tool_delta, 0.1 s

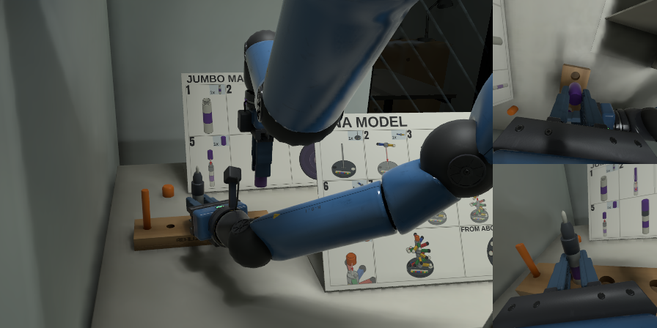R -85 399 817, -46 14 88, 89 0 46, 20. L 36 329 843, 0 100 1, 19 1 -98, 24. Base. Camera 469, 1 36 93, 100 -2 0

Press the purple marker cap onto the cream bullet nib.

R500500500500500500490 L489500457499500500477 B500500500
